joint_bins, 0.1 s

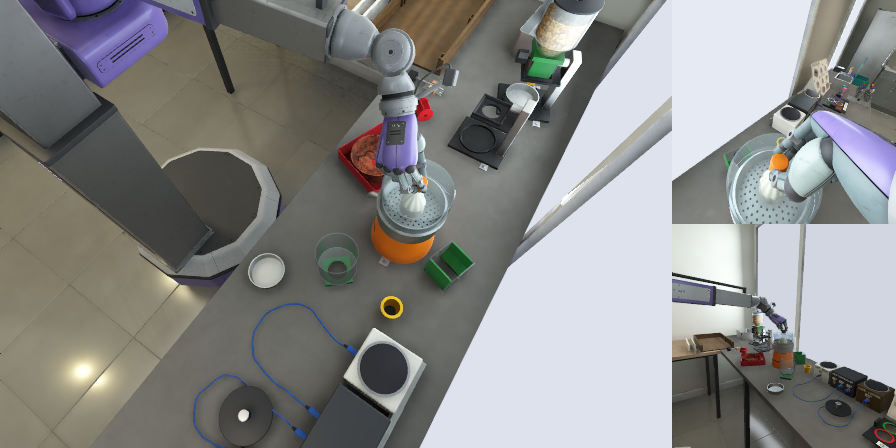R joints 79 84 194 -41 -62 107, 100 -787 250, 11 -43 -90, -96 -27 1, 18, tips 14 27 122, 24 60 122, 5 61 123, -8 28 65, -17 31 57. Torso joints 673. Base. Camera -296 -878 849, 35 26 -90, 56 -83 -2

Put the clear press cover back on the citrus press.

128 127 128 128 129 129 9 128 128 128 128 128 128 128 128 128 128 128 128 128 128 128 128 128 128 128
